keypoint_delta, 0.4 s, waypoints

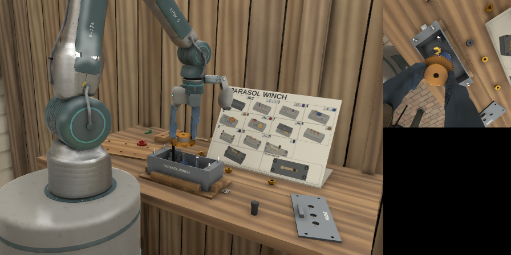R 8 308 1016, 0 100 1, 99 0 16, 46. Base. Camera 465, 1 27 96, 100 -4 0

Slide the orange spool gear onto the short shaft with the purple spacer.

R551523444507501499497500493 B500500500
